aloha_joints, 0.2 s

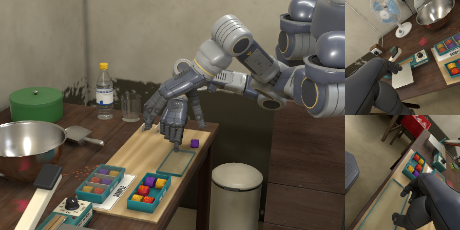R joints 74 43 -71 85 78 -93 -79, 416 -287 74, 1 0 -100, 14 99 0, 23, tips 15 20 124, 15 74 126, 7 44 74, -10 40 66, -21 39 60. L joints -70 79 57 127 -71 -100 -45, 402 136 326, 0 0 -100, -100 0 0, 96, tips 15 12 123, 21 -106 124, 4 -106 125, -13 -107 122, -28 -104 102. Torso joints 621. Camera 340 1257 793, 6 -93 -37, -100 -7 2
[-1.219, 1.371, 0.987, 2.213, -1.234, -1.738, -0.789, 1.00, 0.015, 0.012, 0.123, 0.021, -0.106, 0.124, 0.004, -0.106, 0.125, -0.013, -0.107, 0.122, -0.028, -0.104, 0.102, 1.291, 0.755, -1.243, 1.492, 1.360, -1.618, -1.384, 0.24, 0.015, 0.020, 0.124, 0.015, 0.074, 0.126, 0.007, 0.044, 0.074, -0.010, 0.040, 0.066, -0.021, 0.039, 0.060, 0.621]

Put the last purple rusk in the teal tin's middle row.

[-1.220, 1.369, 0.989, 2.214, -1.232, -1.737, -0.789, 1.00, 0.015, 0.012, 0.123, 0.021, -0.106, 0.124, 0.004, -0.106, 0.125, -0.013, -0.107, 0.122, -0.028, -0.104, 0.102, 1.383, 0.798, -1.232, 1.412, 1.398, -1.692, -1.532, 0.24, 0.015, 0.020, 0.124, 0.015, 0.074, 0.126, 0.007, 0.043, 0.074, -0.010, 0.040, 0.066, -0.022, 0.040, 0.059, 0.622]
